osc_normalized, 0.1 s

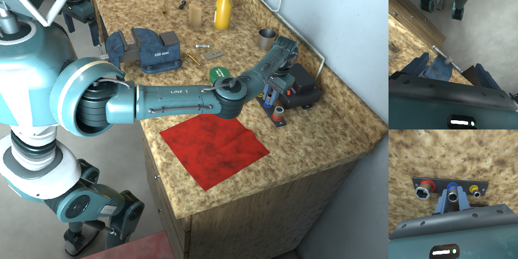R 577 -454 408, 0 0 -100, 26 96 0, 21. L 298 132 552, 0 0 -100, 0 100 0, 110. Base. Camera -266 -705 1180, 55 36 -75, 59 -80 5

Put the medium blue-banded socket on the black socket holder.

[0.002, 0.001, -0.016, 0.000, 0.000, 0.000, 0.99, 0.000, 0.000, 0.000, 0.000, 0.000, 0.000, -1.00, 0.000, 0.000, 0.000]
